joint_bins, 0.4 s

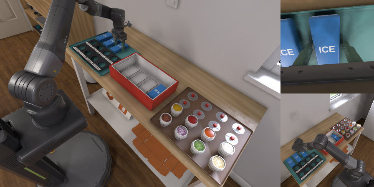R joints -27 61 57 0 62 27, 669 235 24, 0 0 -100, 0 -100 0, 69. Torso joints 492. Base. Camera 55 -548 689, 48 42 -77, 72 -69 7

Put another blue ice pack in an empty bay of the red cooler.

128 129 127 128 129 129 110 128 128 128 128
